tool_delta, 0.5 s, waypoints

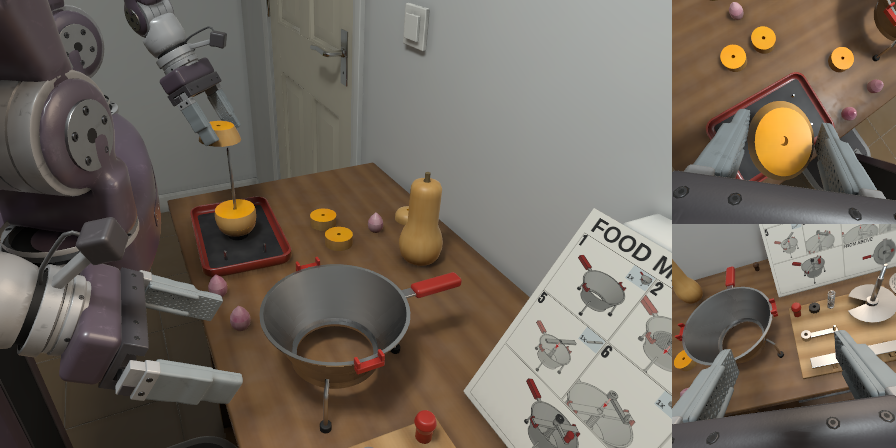R -114 340 342, 78 55 31, 34 5 -94, 94. L -210 338 875, 47 86 -18, -36 0 -93, 65. Base. Camera 574, 0 52 85, 100 0 0

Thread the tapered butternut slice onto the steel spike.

R500500500 L502495519500500500499 B500500500
